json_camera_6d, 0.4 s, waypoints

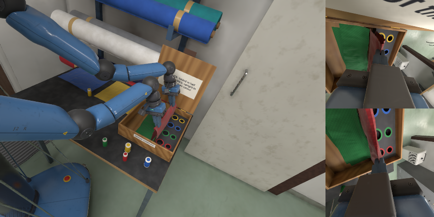R -24 80 801, 13 82 55, 90 13 -41, 2. L 59 -27 944, 13 83 54, 90 13 -42, 2. Base. Camera 753, 22 -71 -67
{"right": {"position": [-0.024, 0.080, 0.801], "rotation": [0.410, -0.551, 0.727, 0.903, 0.130, -0.410], "gripper": 0.002}, "left": {"position": [0.059, -0.027, 0.944], "rotation": [0.419, -0.543, 0.727, 0.899, 0.135, -0.417], "gripper": 0.002}, "base": [0.000, 0.000, 0.000]}

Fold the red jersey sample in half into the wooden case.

{"right": {"position": [-0.049, 0.088, 0.822], "rotation": [0.410, -0.555, 0.724, 0.896, 0.094, -0.435], "gripper": 0.000}, "left": {"position": [0.034, -0.020, 0.965], "rotation": [0.418, -0.545, 0.726, 0.893, 0.101, -0.438], "gripper": 0.000}, "base": [0.000, 0.000, 0.000]}
